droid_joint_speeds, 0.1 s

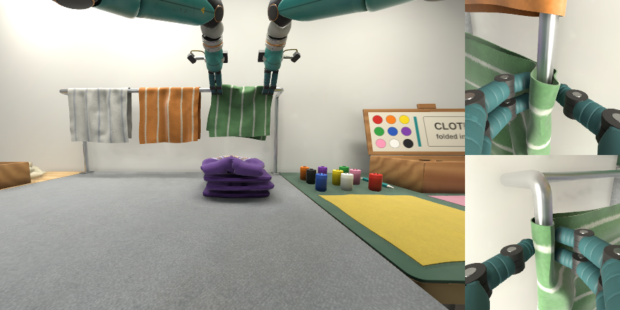R joints 135 43 -72 49 64 -66 -140, 826 -128 1126, 82 -1 -58, -58 1 -82, 16, tips 0 -15 145, 12 19 147, -12 18 147. L joints 136 32 -66 40 -123 67 40, 827 56 1124, 82 -1 -57, 57 0 82, 16, tips 0 18 146, 12 -15 146, -12 -15 146. Torso joints 342. Base. Head 0 5. Camera 182 0 928, 100 0 -9, 0 -100 0

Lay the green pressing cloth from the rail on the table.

[0.00, 0.00, 0.00, 0.00, 0.00, 0.00, 0.00, 0.99, 0.000, 0.000, 0.000, 0.000, 0.000, 0.000, 0.000, 0.000, 0.000, 0.00, 0.00, 0.00, 0.00, 0.00, 0.00, 0.00, 0.99, 0.000, -0.014, -0.002, 0.000, 0.019, -0.002, 0.000, 0.018, -0.002, 0.000, 0.000, 0.000, 0.00, 0.00, 0.00]
